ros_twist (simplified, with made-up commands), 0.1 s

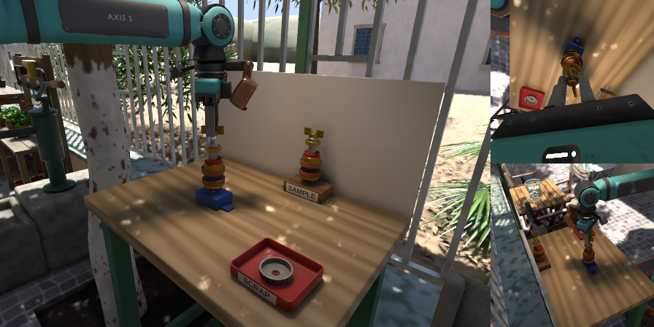R 603 125 195, 0 0 -100, 55 84 0, 23. Camera 369 -516 366, 42 84 -35, 90 -45 2

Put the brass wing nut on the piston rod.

twist: {linear: {x: 0.000, y: -0.010, z: -0.032}, angular: {x: 0.00, y: 0.00, z: 0.00}}
gripper: {position: 0.013}
